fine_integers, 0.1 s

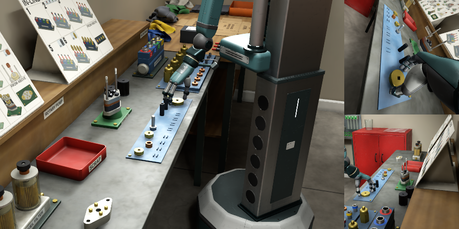R 37 453 826, 10 2 -99, -17 99 0, 63, tips 15 8 125, 21 86 125, 4 86 125. Base. Camera -1247 1280 1472, 77 -48 -42, -52 -85 3
3725,45271,82552,-2558,30258,142,6295,1500,814,12451,2076,8608,12519,409,8609,12530,0,0,0

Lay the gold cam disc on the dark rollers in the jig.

3701,45279,82147,-2543,30252,146,6322,1511,803,12450,2072,8630,12519,404,8667,12526,6,0,-1
